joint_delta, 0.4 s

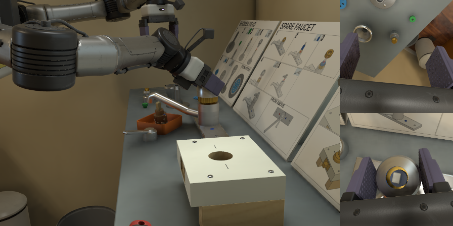R joints 76 47 -84 103 -140 50 53, 647 -190 114, 75 24 -62, 32 -95 1, 58. L joints 95 26 -81 94 -85 97 6, 537 73 227, 3 -6 -100, -89 -45 0, 94. Torso joints 375. Camera 465 -1090 294, 8 96 -26, 99 -9 -4

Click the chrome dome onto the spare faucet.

R489498500495488494503490
